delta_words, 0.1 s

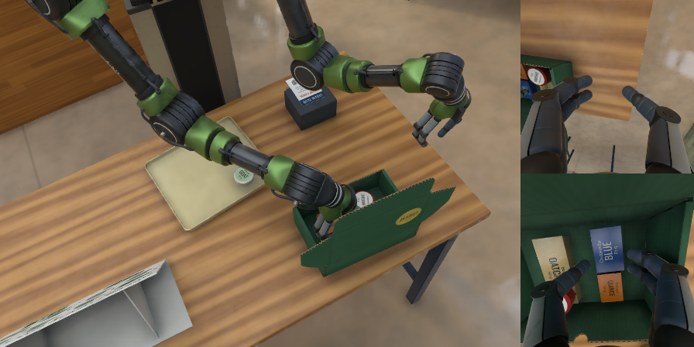R 91 1085 497, 9 97 -21, -92 0 -40, 52, tips 0 -33 145, 12 36 147, -12 37 146. L 334 1000 715, -16 98 -6, 91 17 38, 42, tips 0 31 146, 12 -29 147, -12 -29 147. Base. Camera 1141, -9 84 53, 99 10 0

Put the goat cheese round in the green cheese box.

R left 13 up 52 away 11 ccw 1 tipleft 1 open 15t500490500i500507500m500505501 L right 0 tipaway 0 close 1i500501500m500500500 B500500500
